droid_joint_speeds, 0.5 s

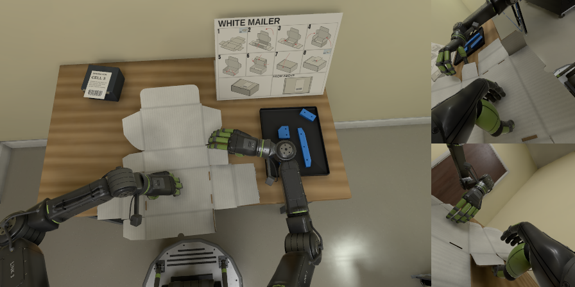R joints 28 31 -16 73 119 -71 -89, 522 -157 60, 25 72 -65, 10 65 76, 56, tips 14 11 124, 21 82 126, 4 82 125, -12 83 122, -28 84 109. L joints 57 33 -71 113 68 -72 -8, 381 33 23, -2 15 -99, -18 97 15, 55, tips 15 -12 124, 21 -82 126, 4 -82 125, -13 -83 122, -27 -84 109. Torso joints 425. Base. Camera 207 -127 938, 35 -3 -93, -7 -100 0

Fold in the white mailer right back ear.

[-0.03, 0.00, -0.15, 0.47, -0.17, 0.33, 0.37, 0.43, 0.002, 0.000, 0.002, 0.000, 0.000, 0.000, 0.000, 0.000, 0.000, 0.000, 0.000, 0.000, 0.000, 0.000, 0.000, 0.00, 0.00, 0.00, 0.00, 0.00, 0.00, 0.00, 0.37, 0.000, 0.000, 0.000, 0.000, 0.000, 0.000, 0.000, 0.000, 0.000, 0.000, 0.000, 0.000, 0.000, 0.000, 0.000, 0.001, 0.000, 0.000, 0.000]
